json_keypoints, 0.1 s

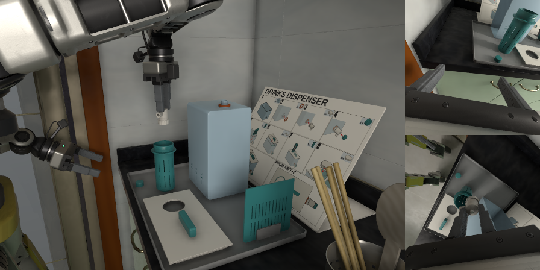R 419 -1 1065, 0 0 -100, 85 53 0, 24. L 263 151 880, 83 -32 -45, -36 -93 0, 110. Base. Camera 59 -656 1205, 58 76 -29, 80 -60 -1
{"right": {"points": [418.8, -1.3, 1185.4, 400.4, -12.7, 1065.3, 437.8, 10.8, 1065.5]}, "left": {"points": [163.2, 190.1, 934.1, 239.5, 90.8, 879.9, 286.4, 212.1, 879.7]}, "base": [0.0, 0.0, 0.000]}

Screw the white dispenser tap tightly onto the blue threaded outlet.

{"right": {"points": [430.0, -30.3, 1232.3, 422.9, -37.3, 1112.3, 437.3, -23.3, 1112.3]}, "left": {"points": [163.1, 190.0, 934.1, 239.4, 90.8, 879.8, 286.3, 212.0, 879.6]}, "base": [-0.2, 0.0, 0.000]}
